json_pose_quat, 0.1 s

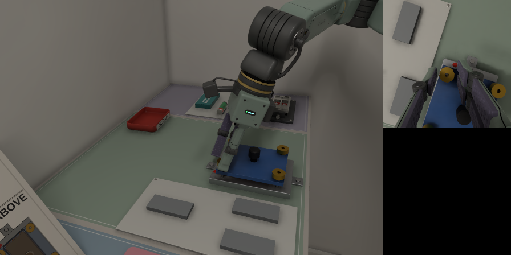R 740 42 885, 31 3 -95, 13 -99 2, 34. Camera 709 532 1204, 17 -87 -46, -98 -18 -3
{"arm": {"position": [0.740, 0.042, 0.885], "rotation": [0.003, -0.985, -0.068, -0.160], "gripper": 0.034}}

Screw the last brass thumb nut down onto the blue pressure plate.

{"arm": {"position": [0.741, 0.042, 0.882], "rotation": [-0.001, -0.991, -0.100, -0.093]}}
